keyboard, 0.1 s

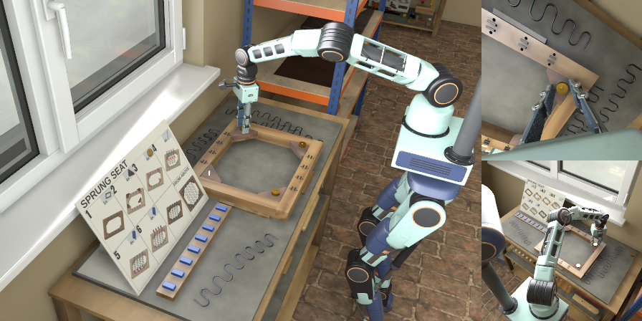R 60 990 1526, -1 100 1, -37 -1 93, 36. Base. Camera 1070, 3 60 80, 100 -5 0

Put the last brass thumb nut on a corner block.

> r7
